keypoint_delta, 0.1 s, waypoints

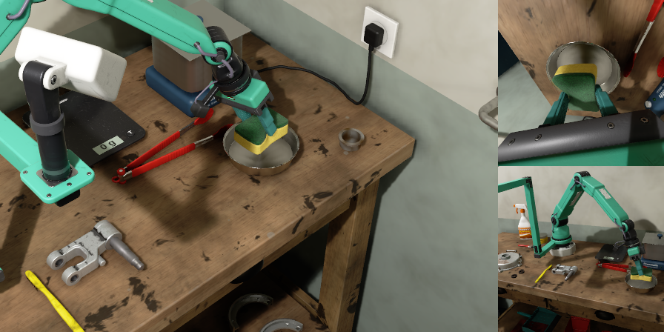R 45 1038 1220, 39 91 12, -73 22 65, 48. Camera 1124, 2 69 73, 100 -2 0

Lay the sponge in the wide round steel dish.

R500519501498501502505499497
